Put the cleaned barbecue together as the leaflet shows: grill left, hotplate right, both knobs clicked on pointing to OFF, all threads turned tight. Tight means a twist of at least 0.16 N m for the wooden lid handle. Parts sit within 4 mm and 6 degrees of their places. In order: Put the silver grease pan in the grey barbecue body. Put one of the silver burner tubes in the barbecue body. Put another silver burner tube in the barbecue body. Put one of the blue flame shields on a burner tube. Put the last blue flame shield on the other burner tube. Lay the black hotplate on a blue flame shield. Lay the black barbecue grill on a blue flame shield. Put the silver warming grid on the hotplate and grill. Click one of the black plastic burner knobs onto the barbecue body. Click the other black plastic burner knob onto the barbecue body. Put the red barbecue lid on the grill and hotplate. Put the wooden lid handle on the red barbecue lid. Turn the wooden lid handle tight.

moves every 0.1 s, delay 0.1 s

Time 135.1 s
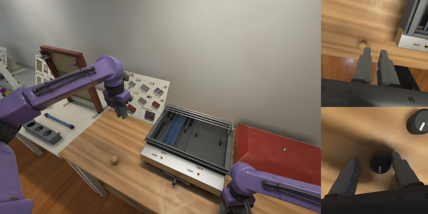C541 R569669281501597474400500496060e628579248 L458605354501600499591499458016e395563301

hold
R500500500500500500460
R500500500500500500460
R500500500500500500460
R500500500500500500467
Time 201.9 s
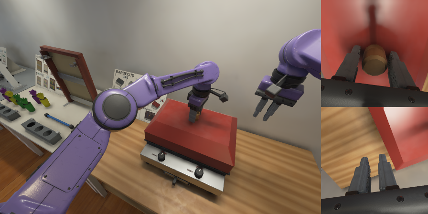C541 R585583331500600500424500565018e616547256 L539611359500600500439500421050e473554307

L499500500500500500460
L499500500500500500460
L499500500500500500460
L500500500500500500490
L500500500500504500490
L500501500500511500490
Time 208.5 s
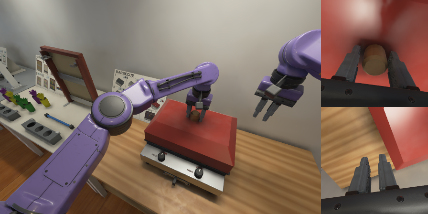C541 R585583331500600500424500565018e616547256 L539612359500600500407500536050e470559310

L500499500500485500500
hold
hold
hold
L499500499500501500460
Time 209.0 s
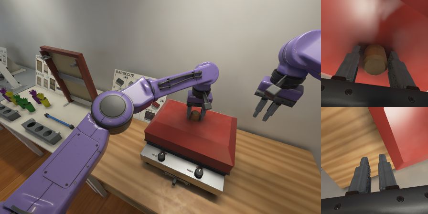C541 R585583331500600500424500565018e616547256 L539612359500600500401500515050e471558310

L500500499500501500460
L500500499500500500463
hold
L500500499500504500500
L500501499500511500500
L500501499500525500500
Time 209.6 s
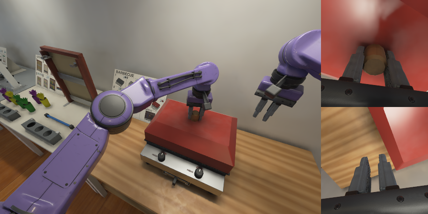C541 R585583331500600500424500565018e616547256 L539612359500600500401500516037e470558310

L500501499500542500500e497509504
L500501499500555500500
L500501499500563500500
L500501500500565500500
L500501500500566500500e500512504
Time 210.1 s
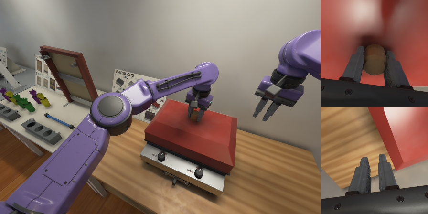C541 R585583331500600500424500565018e616547256 L539612359500600500427500569037e470560311

L500501500500565500500
L500501500500565500500
L500501500500565500500
L500501500500566501500e501510501
L500501500500566501500
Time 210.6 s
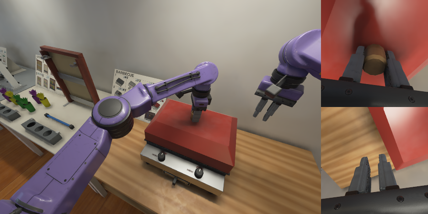C541 R585583331500600500424500565018e616547256 L539612359500600500514500599037e469564312

L500501500500566500500e501512502
L500501500500565500500
L500501500500565500500
L500500500500565500500e502511501
L500500500500565500500
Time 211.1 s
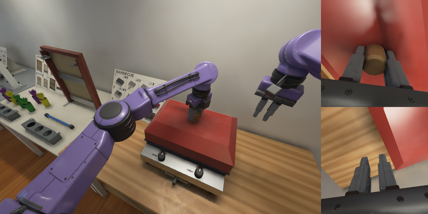C541 R585583331500600500424500565018e616547256 L539612359500600500589500545037e469568313

L500500500500565500500
L500500500500565500500
L500500500500565500500e501510499
L500500500500565500500
L500500500500554500500
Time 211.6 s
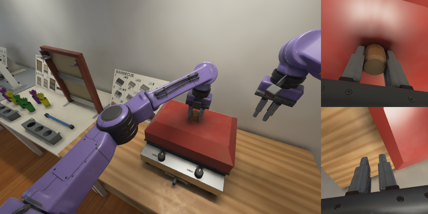C541 R585583331500600500424500565018e616547256 L539612359500600500589500454037e470572313

L500500500500534500500
hold
hold
hold
hold
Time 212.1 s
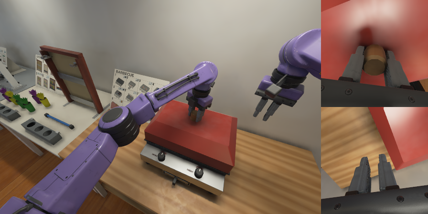C541 R585583331500600500424500565018e616547256 L539611359500600500558500419037e471573313

L500500499500502500517
hold
L500500500500502500500
hold
L499491500
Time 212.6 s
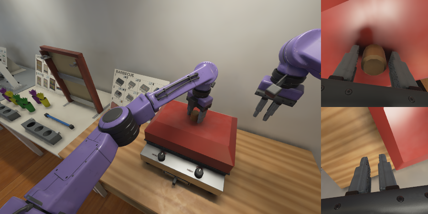C541 R585583331500600500424500565018e616547256 L539612359500600500557500418054e471573313

L499475500
L495460494e498483499
L488454484
L478461471
L466477460
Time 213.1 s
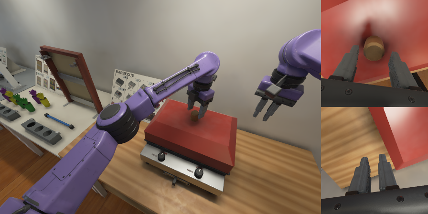C541 R585583331500600500424500565018e616547256 L537601357500600500556500417054e470569313

L460491453
L460499453
L469501462e456499505
L482502476e476500502
Le493502501
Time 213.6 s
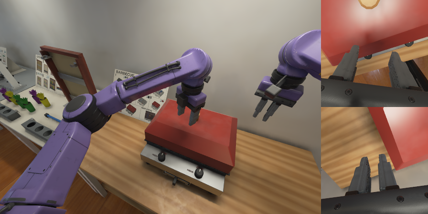C541 R585583331500600500424500565018e616547256 L524595340501600501556501417054e447566318

hold
hold
hold
hold
hold
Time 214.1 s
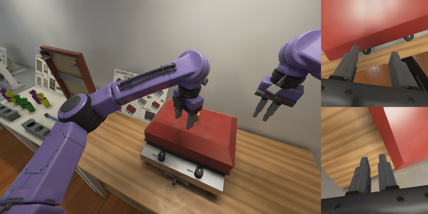C541 R585583331500600500424500565018e616547256 L522596337500600500556500417054e444567318

hold
hold
hold
hold
hold
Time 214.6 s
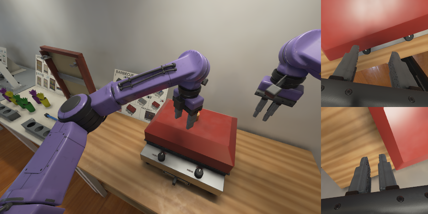C541 R585583331500600500424500565018e616547256 L522596337500600500556500417054e444567318

hold
hold
hold
hold
hold
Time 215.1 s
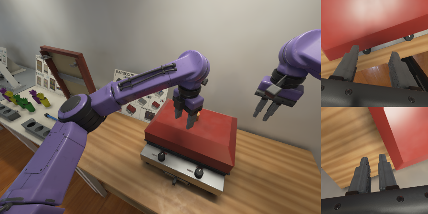C541 R585583331500600500424500565018e616547256 L522596337500600500556500417054e444567318

done
